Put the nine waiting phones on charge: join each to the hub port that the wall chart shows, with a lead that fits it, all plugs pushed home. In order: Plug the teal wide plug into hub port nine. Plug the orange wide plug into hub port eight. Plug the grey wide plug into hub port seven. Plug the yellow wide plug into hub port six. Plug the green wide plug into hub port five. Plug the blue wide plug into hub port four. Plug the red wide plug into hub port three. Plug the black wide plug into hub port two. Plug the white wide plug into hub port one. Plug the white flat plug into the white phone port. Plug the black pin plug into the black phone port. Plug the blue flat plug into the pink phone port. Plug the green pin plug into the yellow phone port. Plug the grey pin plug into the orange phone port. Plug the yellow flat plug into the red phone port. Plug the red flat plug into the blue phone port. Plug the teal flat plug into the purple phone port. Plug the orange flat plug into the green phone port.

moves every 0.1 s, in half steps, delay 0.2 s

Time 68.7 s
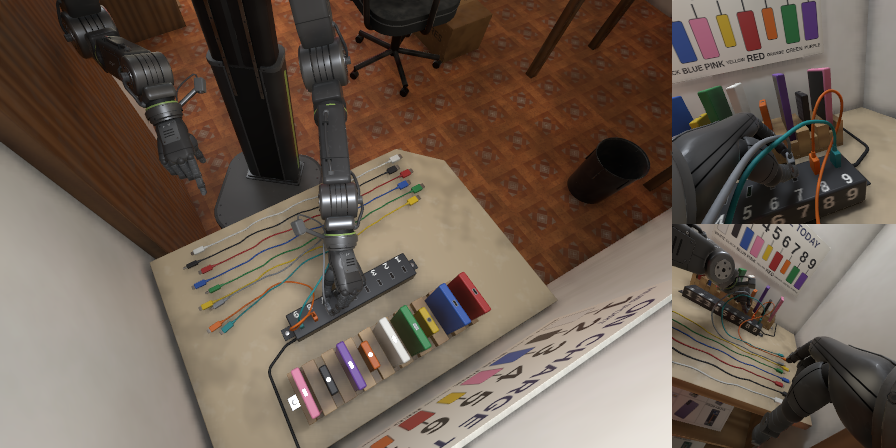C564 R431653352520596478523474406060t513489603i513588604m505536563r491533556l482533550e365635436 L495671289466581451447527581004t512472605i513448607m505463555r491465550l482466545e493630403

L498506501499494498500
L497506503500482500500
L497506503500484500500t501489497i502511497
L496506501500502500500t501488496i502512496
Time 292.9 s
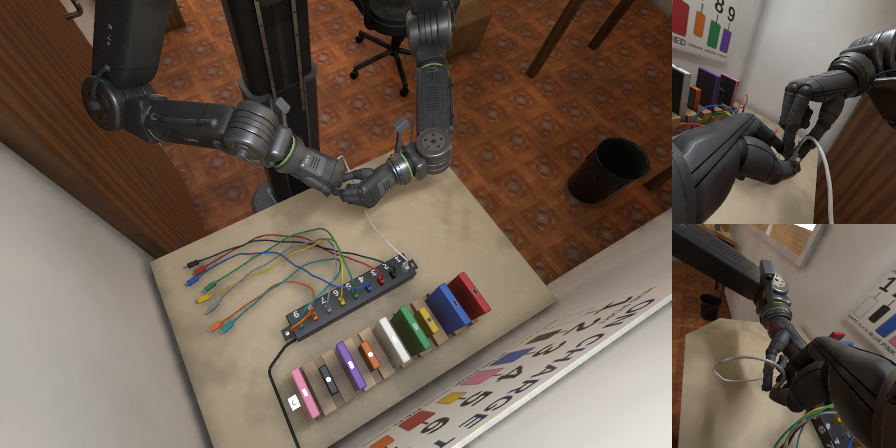C564 R497647344515597516594491467001t513529604i513548606m505538553r491534548l482534544e402623373 L498652344412540525533512594002t517470605i513448606m505463556r491465550l482466545e551629427

Li500499499m500500502l500500501
Li500500499m500500502l500500501
Lt499501500r500500502l500500501
L502496501m500500502l500500501
Rr500501500 L515490500500498500500t499500500m500500502l500500501
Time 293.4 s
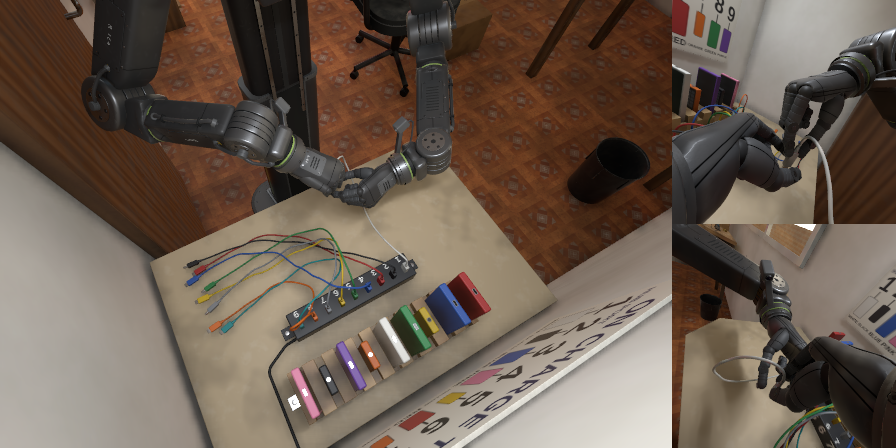C564 R497647344515597516594491467001t513529604i513548605m505538553r492535547l482535543e402623373 L498652344412540525533512594011t514477605i513444605m505463559r491465553l482466547e551629427

L531478498501496498500r500500501l500500501
L549460497503490495500m500500502l500500501
R500498500500502500500 L559442496504484493500
R498490484500508500500 L566428498506478492500r500501501l501500501
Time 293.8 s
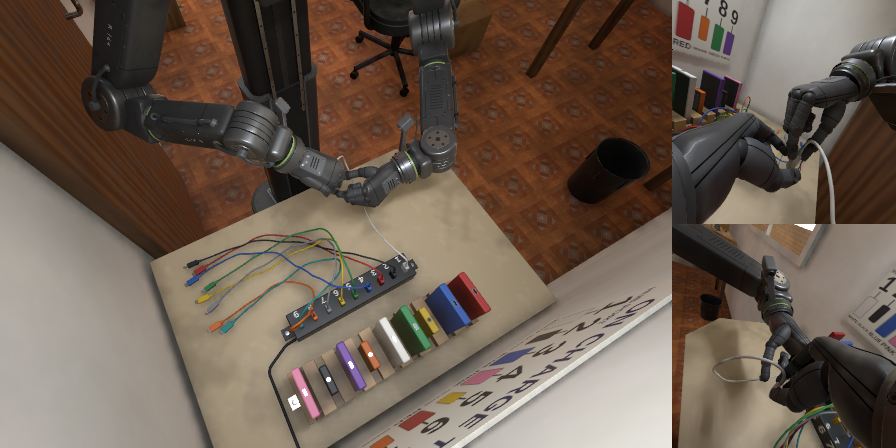C564 R497647344515597516594491467001t513529604i513548605m505538553r492535547l482535543e402623373 L501650343412541524531511594011t513477605i513444605m506463561r491465554l481466548e552629428

R496484462501516502500 L565422503508476492500
R502482433501524502500 L557424505508476492500
R514486409501530502500 L544434508509476489500
R526488393501534502500 L512454520511470487500l500501501
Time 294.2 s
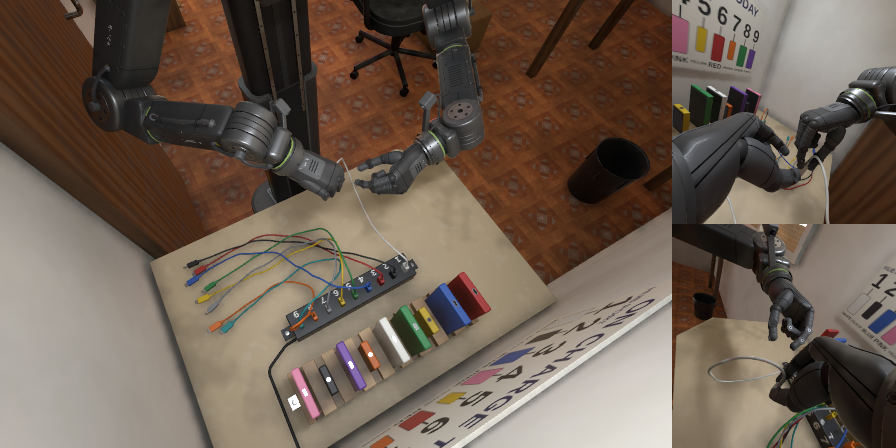C564 R496646340516597516592491462001t513529604i513548606m505538553r492536547l482535543e402623372 L512638342412545515520506598011t513477605i513444605m506464562r491466555l482466549e560626432

R534490385501536502500e559502438 L479472535512464484500
R538488382501538502500e564498432 L453482546512460484500
R540484383501538502500 L442486552512460484500
R542480382501536502500e571486428 L437490551512460484500
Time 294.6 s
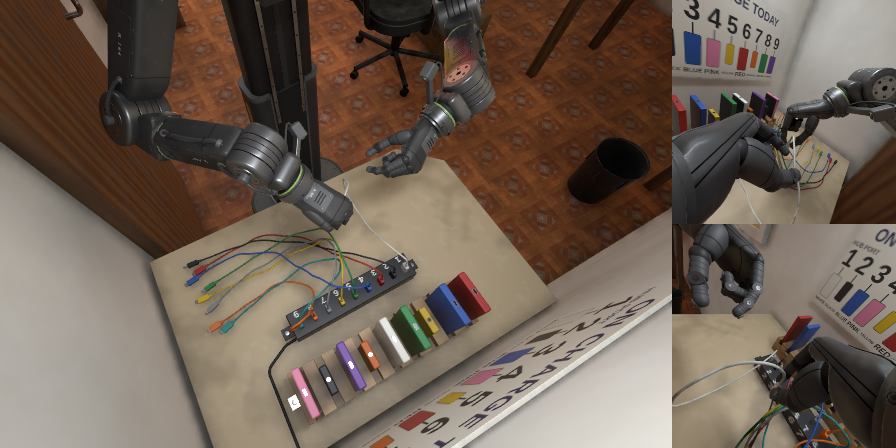C564 R501644321517597514583493445001t513529604i513548605m505538553r492536547l482535543e410624365 L514631345414552502502499600011t513477605i513444605m506464562r491466556l482467550e567625438

R544476384501534504500e571476426 L436498547512458484500
R544472384501532504500e575470427 L435510541512458484500
R544468384501532504500 L435520535510460485500
R544468388502530501500 L440534523509470489500
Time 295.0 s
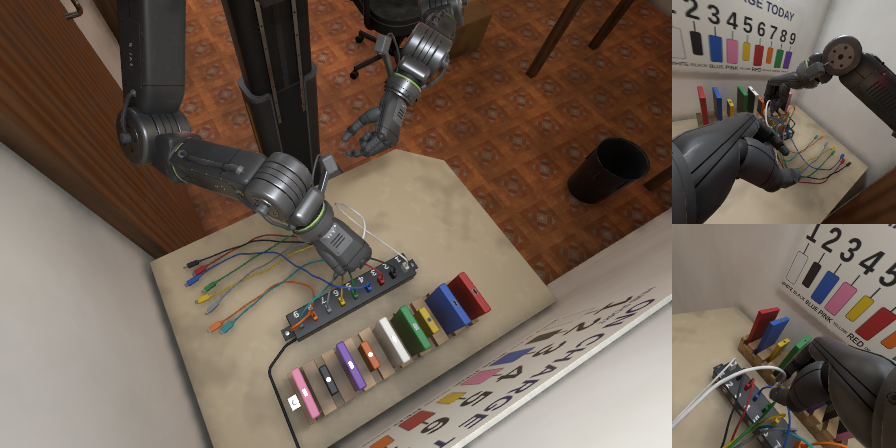C564 R507641301518598512570496429001t513529604i513548605m505538553r492536547l482535543e421622353 L504630353421560487478492597011t513477605i513444605m506464562r491466556l482467550e560630447

R543470394501530502500 L451538512506480492500
R541476403501528502500 L470530504
R536486415501524504500 L486516502
R529502434501520502500
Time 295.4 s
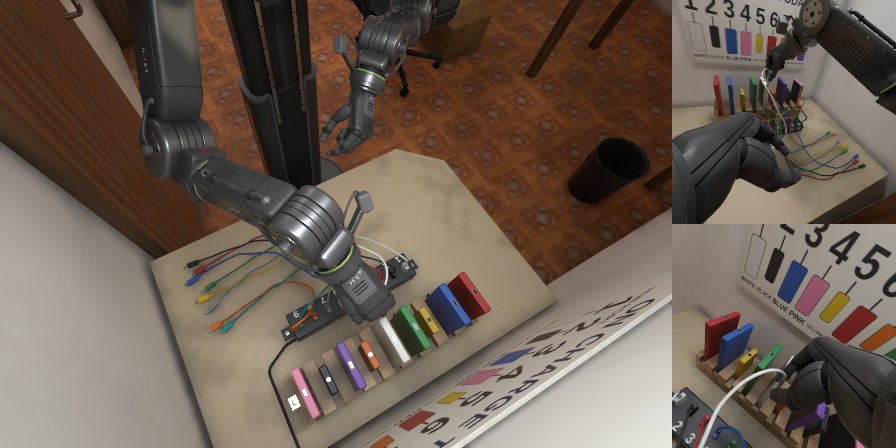C564 R514637282519598511557499418001t513529604i513548605m505538553r492536547l482535543e435617342 L494636356428566477461490591011t513477605i513444605m506464562r491466556l482467550e545635452

R523512454501516502500
R512512476 L499500504
hold
hold
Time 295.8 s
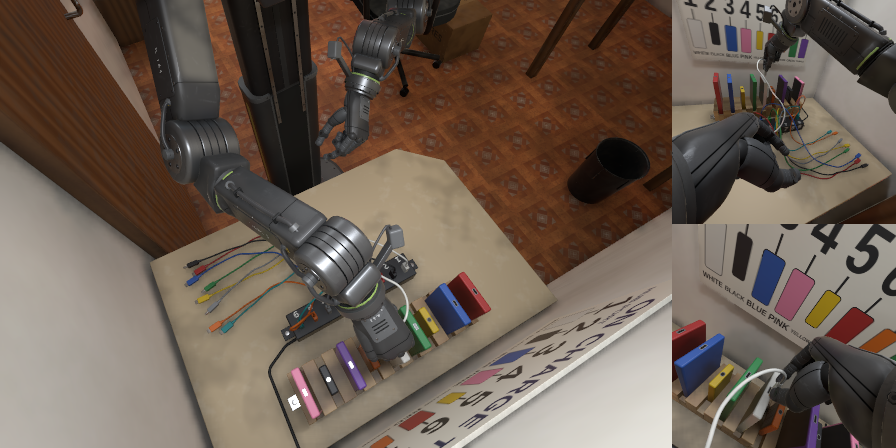C564 R519637270519598511547501412001t513529604i513548605m505538553r492536547l482535543e446611337 L493637356429566476460490591011t513477605i513444605m506464562r491466556l482467550e543635453

hold
R501500504498500501500
hold
hold
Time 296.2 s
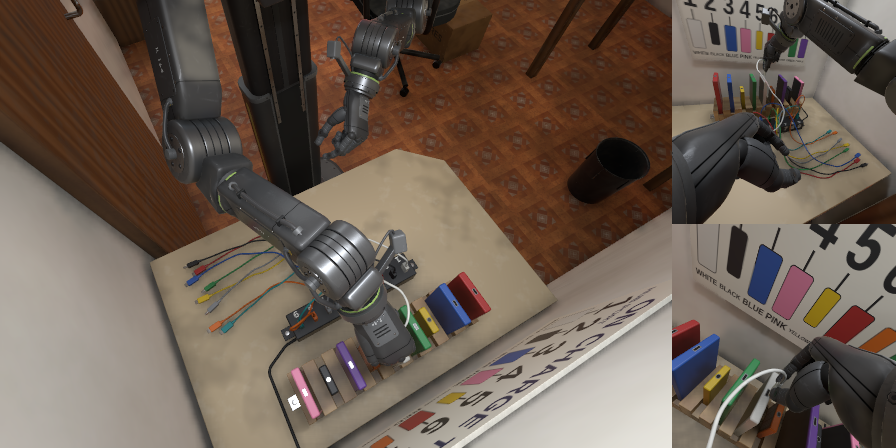C564 R519638270519598510546500411001t513529604i513548605m505538553r492536547l482535543e447611337 L493637356429566476460490591011t513477605i513444605m506464562r491466556l482467550e543635453

hold
R502498501499504498500t503520492i504480491
R506500500499508496500
R507500502499508496500
hold
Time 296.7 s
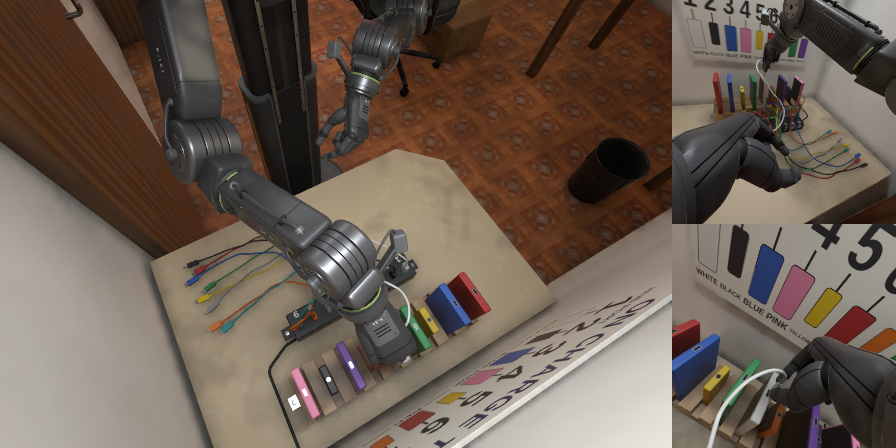C564 R520638270519598510546500411001t513529604i513548605m505538553r492536547l482535543e447611337 L493637356429566476460490591011t513477605i513444605m506464562r491466556l482467550e543635453

hold
hold
hold
hold
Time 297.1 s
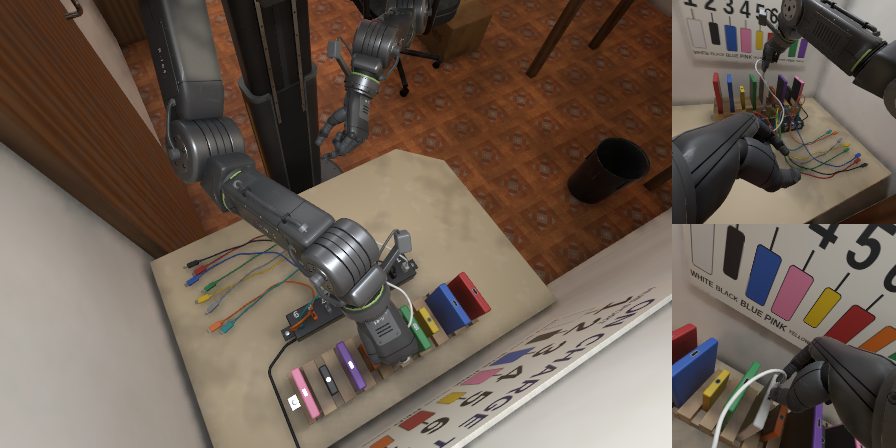C564 R521638269521597509543499410001t513529604i513548606m505538553r492536547l482535543e448612337 L493637356429566476460490591011t513477605i513444605m506464562r491466556l482467550e543635453

R498500501501498498500
R496502501501496496500
R496502501
R499504502501498498500
hold
R501502502
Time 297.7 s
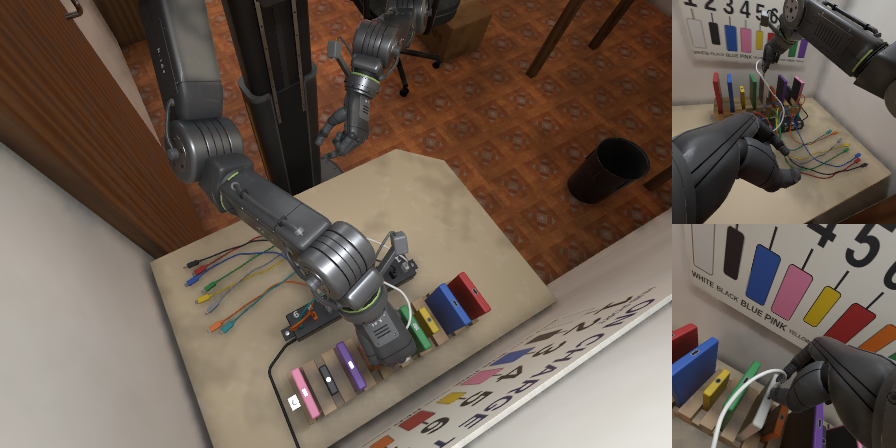C564 R520638269522597509544499410001t513529604i513548606m505538553r492536547l482535543e447612338 L493637356429566476460490591011t513477605i513444605m506464562r491466556l482467550e543635453

R499502502
R499504502
hold
hold
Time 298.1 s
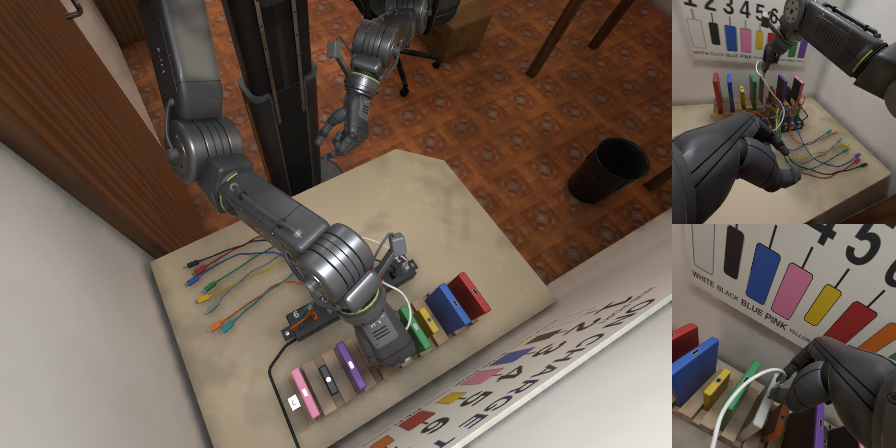C564 R520639269523597510545499411001t513529604i513548605m505538553r492536547l482535543e447612338 L493637356429566476460490591011t513477605i513444605m506464562r491466556l482467550e543635453

hold
R503502503t504524489i505476488
R504504505500502500500t504525488i505475487
R504504507
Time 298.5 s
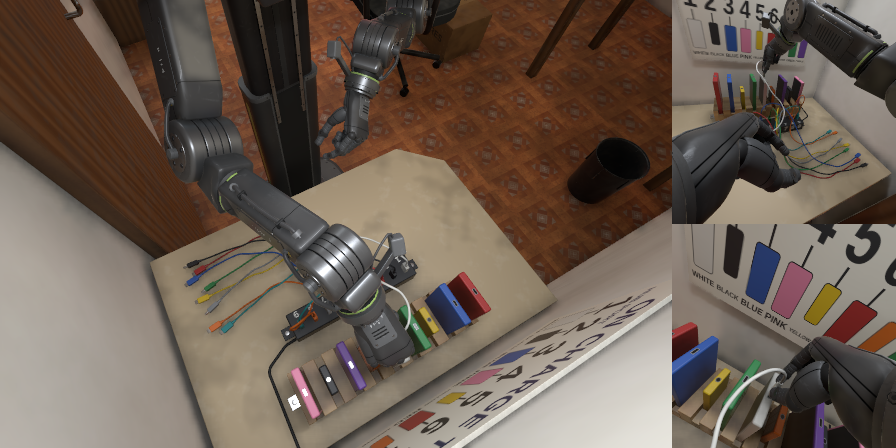C564 R520639269523597510545499411001t513529604i513548605m505538553r492536547l482535543e447612338 L493637356429566476460490591011t513477605i513444605m506464562r491466556l482467550e543635453

R504504507i505474487
hold
hold
hold
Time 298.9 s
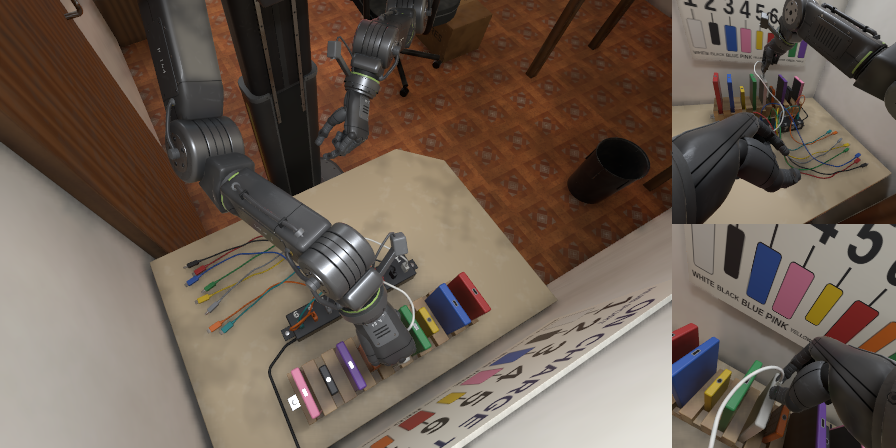C564 R521639270523597510544499410000t514530604i514548606m505538553r492536547l482535543e447612338 L493637356429566476460490591011t513477605i513444605m506464562r491466556l482467550e543635453

R499504502
R497504503
R494504502
hold
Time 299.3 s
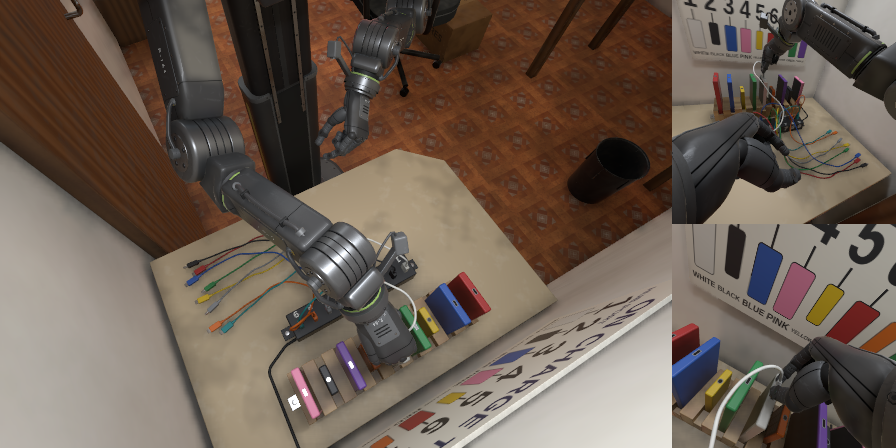C564 R521639270523597510544498410000t514531604i514549606m505538553r492536547l482535543e448612338 L493637356429566476460490591011t513477605i513444605m506464562r491466556l482467550e543635453

R496504501501502502500t502523489i505473486
hold
hold
R499504504
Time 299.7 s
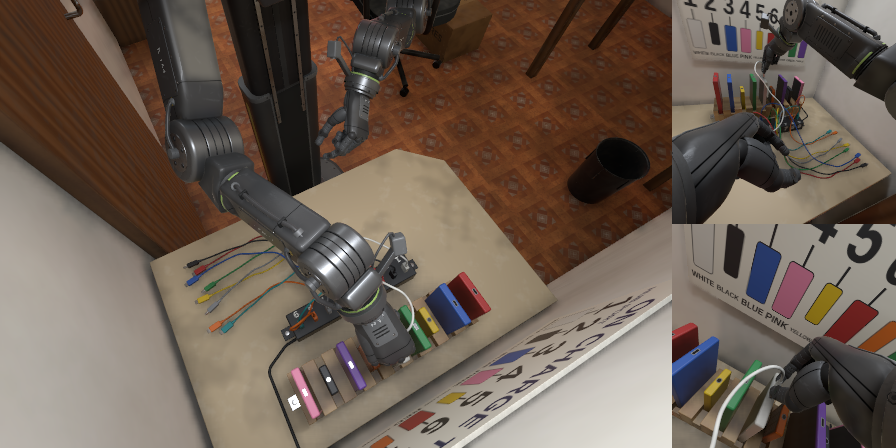C564 R521639269523597509544498410000t514531604i514549606m505538553r492536547l482535543e447612338 L493637356429566476460490591011t513477605i513444605m506464562r491466556l482467550e543635453

hold
hold
R499506504t503526487i506470483
R497508505t503527487
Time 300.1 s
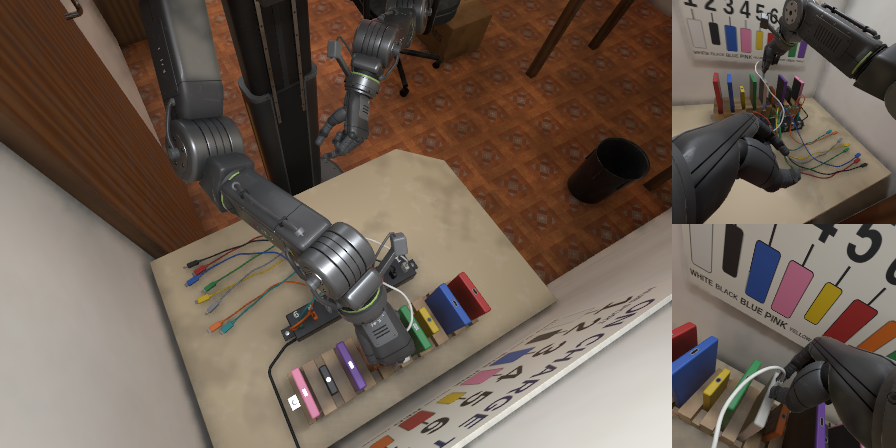C564 R520639269523597509543499410000t514530604i513549606m505538553r492536547l482535543e447612338 L493637356429566476460490591011t513477605i513444605m506464562r491466556l482467550e543635453

R497510505
R497510505
R497510505
hold
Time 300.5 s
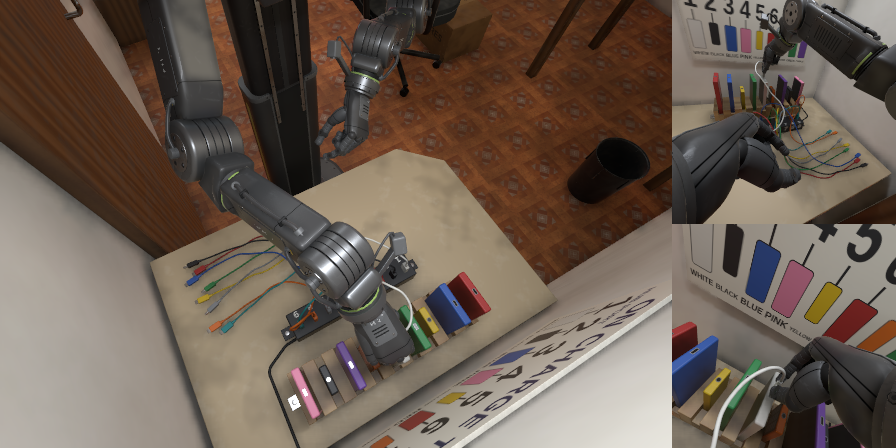C564 R520640270523597509543498410000t514530604i514548606m505538553r492536547l482535543e447612338 L493637356429566476460490591011t513477605i513444605m506464562r491466556l482467550e543635453

hold
R497510505t503530484i507467480
R497512505501498502500i507467479
R497514505
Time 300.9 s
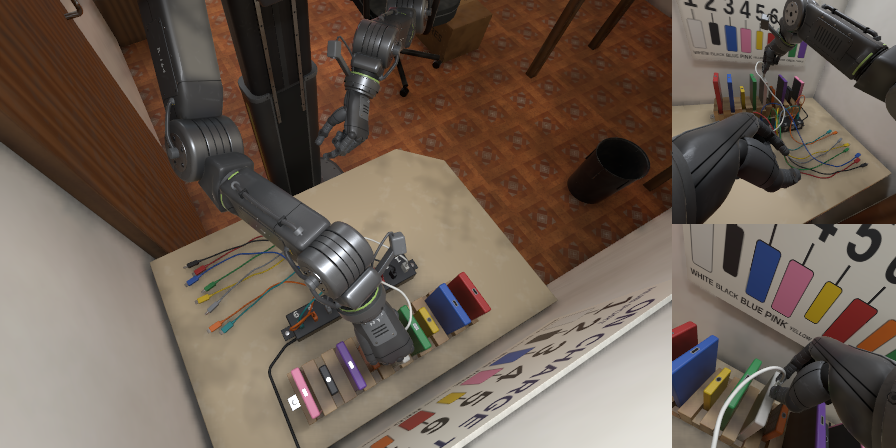C564 R520640270523597509543498410000t514530604i514548606m505538553r492536547l482535543e447613338 L493637356429566476460490591011t513477605i513444605m506464562r491466556l482467550e543635453

hold
R497514505502498499500
R497516505
hold
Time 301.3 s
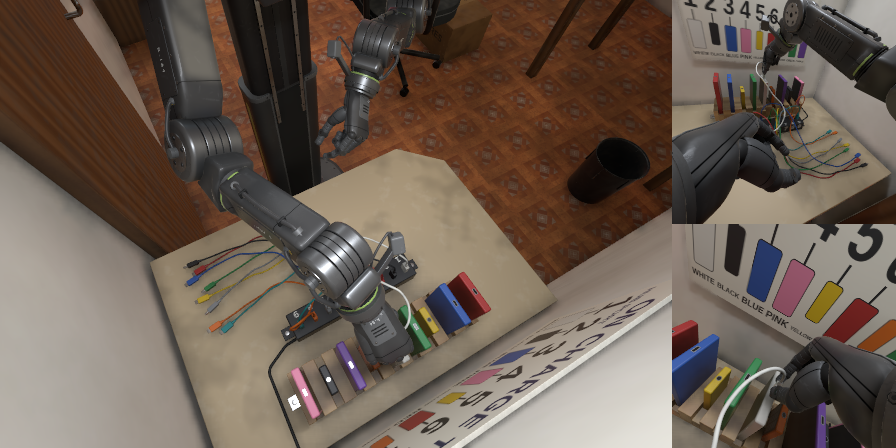C564 R520640270523597509544498410000t514530604i514548605m505538553r492536547l482535543e447613338 L493637356429566476460490591011t513477605i513444605m506464562r491466556l482467550e543635453

hold
hold
R497516503
hold
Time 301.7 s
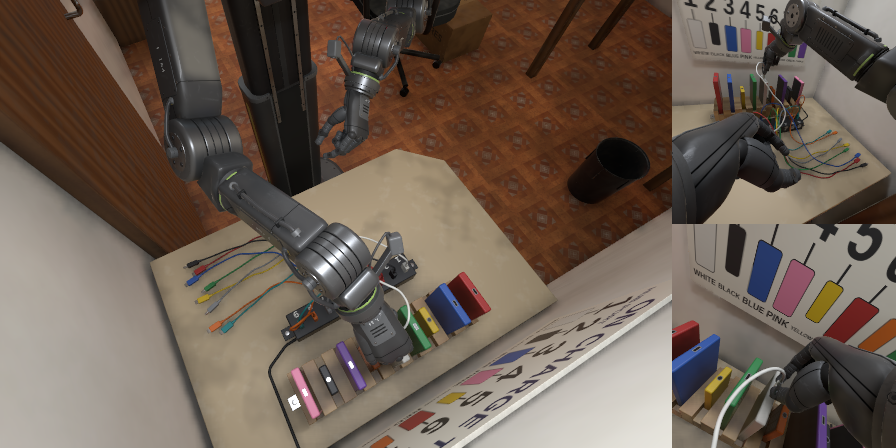C564 R520640270523597509544498410000t514530604i514548605m505538553r492536547l482535543e447613338 L493637356429566476460490591011t513477605i513444605m506464562r491466556l482467550e543635453

R496518501
hold
hold
R499516502
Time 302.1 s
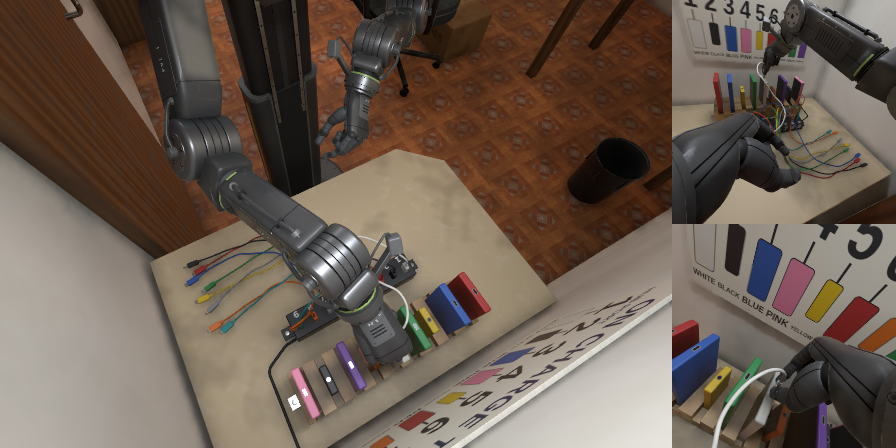C564 R520641270523597509545498410000t514530604i514548605m505538553r492536547l482535543e447613338 L493637356429566476460490591011t513477605i513444605m506464562r491466556l482467550e543635452

hold
hold
hold
hold
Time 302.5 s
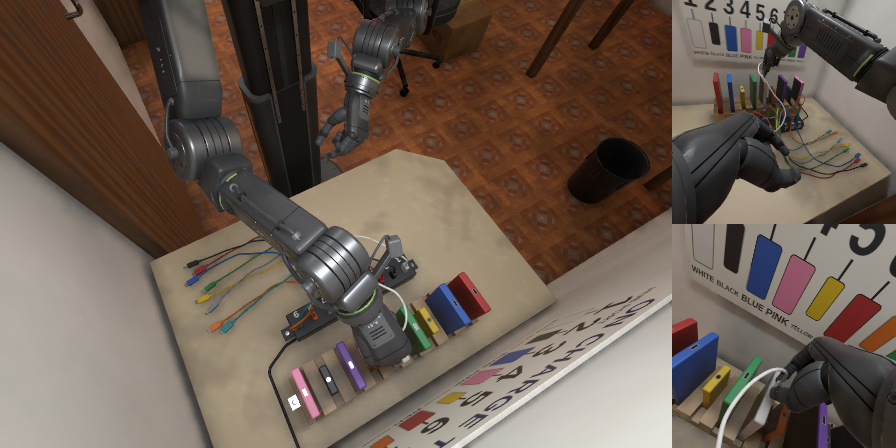C564 R520641269523597509545498410000t514530604i514548605m505538553r492536547l482535543e447613338 L493637356429566476460490591011t513477605i513444605m506464562r491466556l482467550e543635452

R499504502t503526488i506472485r500501499
R501498502t502518493i504480491
R501498502501500502500t500506498i501493498r499500500
Rt500499500i501500500r500499501
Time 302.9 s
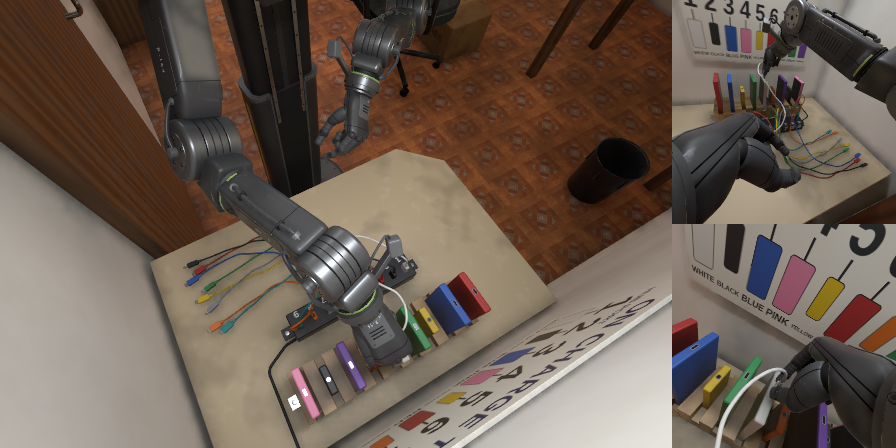C564 R520641269523597510545498410001t514530604i513548605m505538553r492536547l482535543e447613338 L493637356429566476460490591011t513477605i513444605m506464562r491466556l482467550e543635453

R499500502i500501500
Rt500499500i500502500
Rt500499500i499502500
Rt500495499i499505499m500500501r500500501l500500501
Rt500495500i500505499m500501503r500499503l500499503
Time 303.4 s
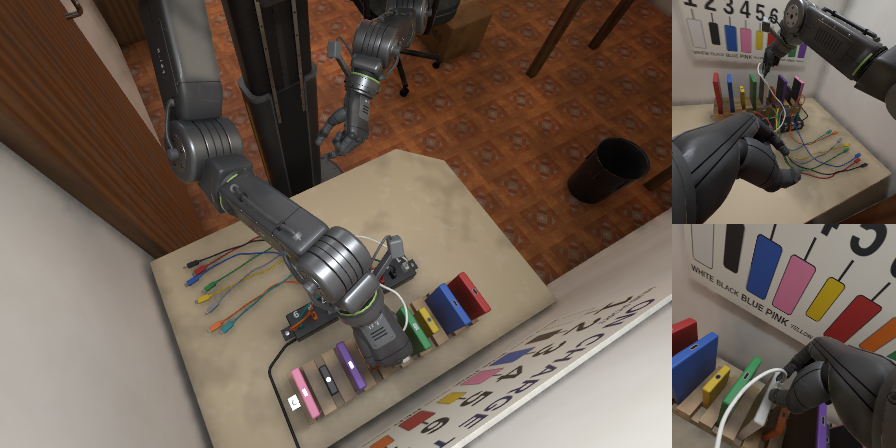C564 R520641269522597510545499410004t513527604i514550606m505538553r492535548l482535543e447612338 L493637356429566476460490591011t513477605i513444605m506464562r491466556l482467550e543635453

Rt500497500i500504500m500499506
Rm500497505r500498503l501499504
Rt499500500m500499505r500499505l500500503
R496492501m500499503r500500504
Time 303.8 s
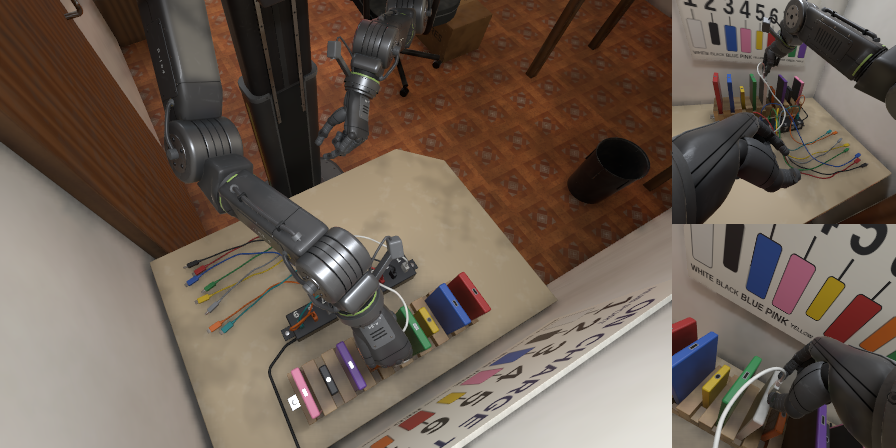C564 R520641269522597510545499410011t513523604i513555605m505538556r492534550l482534545e447612338 L493637356429566476460490591011t513477605i513444605m506464562r491466556l482467550e543635453

R492484500m500500502l500500501
R484470494m500500502r500500501l500500501
R477462492498500501500t500502501i499498500r500500501l501499502
R472460487486500502500t500503500i500496499m500501501
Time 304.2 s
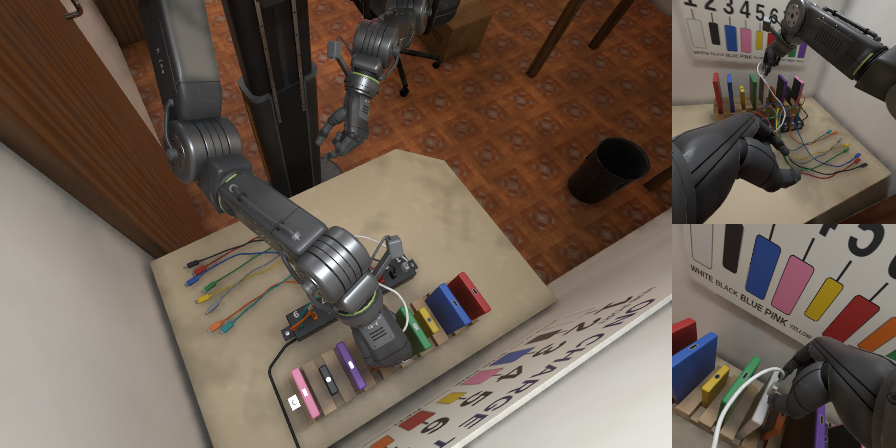C564 R519640269522597510545499410010t512523604i513556606m505536561r492534554l482534548e446612338 L493637356429566476460490591011t513477605i513444605m506464562r491466556l482467550e543635453

R464464489472502506500t501508498i501491497m500501498r500501499l501500499
R447482496460504507500t500501500i500499500m500501500r500501500l500500501
R429498507457506508500m500500501l500500501
R412516518455508509500r500500501
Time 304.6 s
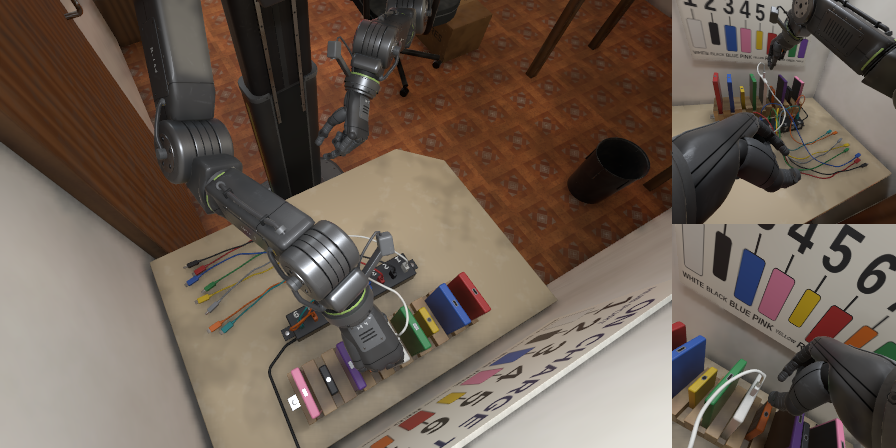C564 R515634266521598503544493411005t513526604i513551604m505537562r492534555l482533549e443612337 L493637356429566476460490591011t513477605i513444605m506464562r491466556l482467550e543635453

R399526524455510510500
R390536531456510512500
R385542534458510514500
R384546539461510515500
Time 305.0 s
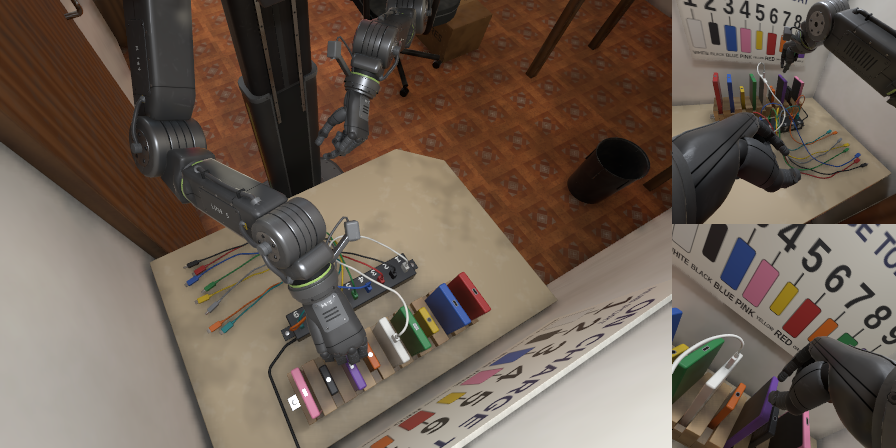C564 R501635267516596477541473413007t512525605i513553605m505537562r492534556l482533550e428618345 L493637356429566477460490591011t513477605i513444605m506464562r491466556l482467550e543635453

R383548543464510518500
R387550548470510521500
R388552554476510525500
R392554559483510528500e439500588
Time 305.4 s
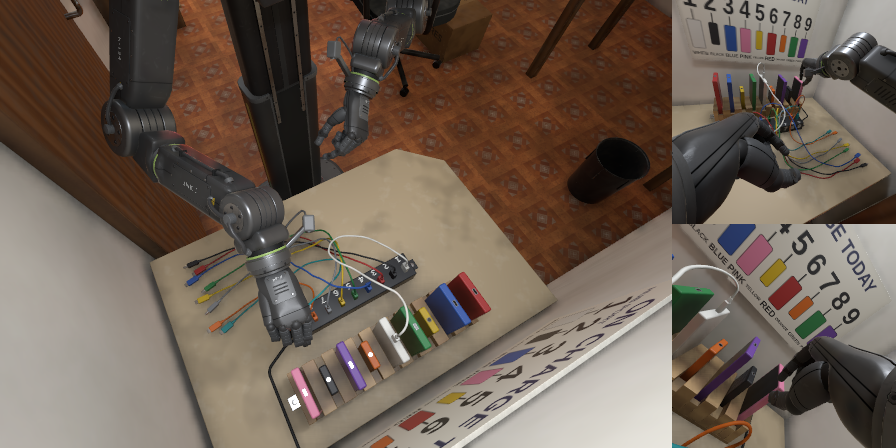C564 R481642273506589455539457419007t512525605i513553605m505537562r492534556l482533550e412622359 L493637356429566477460490591011t513477605i513444605m506464562r491466556l482467550e543635453

R396554565488510530500e445496584
R399554570493512533500e451492578
R404556573500512535500
R408556578504514538500
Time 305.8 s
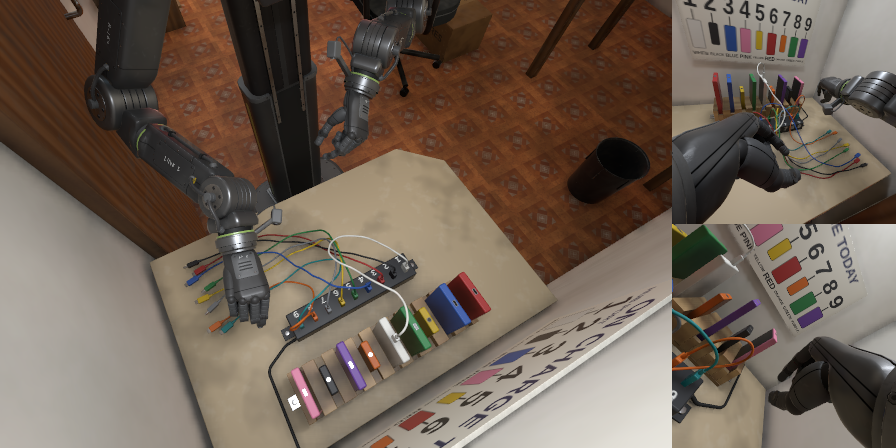C564 R463651281491583445542453422007t512525605i513553605m505537562r492534556l482533550e401623374 L493637356429566477460490591011t513477605i513444605m506464562r491466556l482467550e543635452

R410558579509514541500
R415556582512514542500
R417558581514514544500
R421560580514516544500e486490546
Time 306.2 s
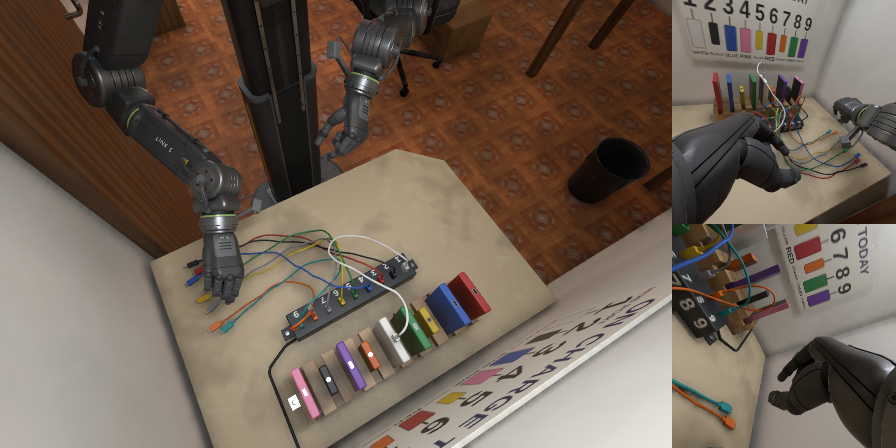C564 R446660294470580447545463419007t512525605i513553605m505537563r492534556l482533550e394621386 L493637356429566477460490591011t513477605i513444605m506464562r491466556l482467550e543635452

R424560577514514544500
R432560569514514542500
R442558562513512540500
R458554549512510536500
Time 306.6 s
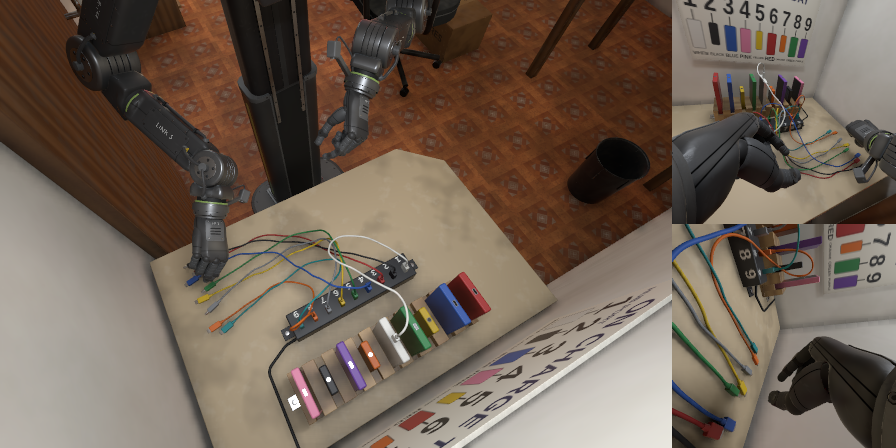C564 R432670307448573457545481413007t512525605i513553605m505537563r492534556l482533550e391619395 L493637356429566476460490591011t513477605i513444605m506464562r491466556l482467550e543635452

R472546535509506531500
R485530521506504521500
hold
R500504506
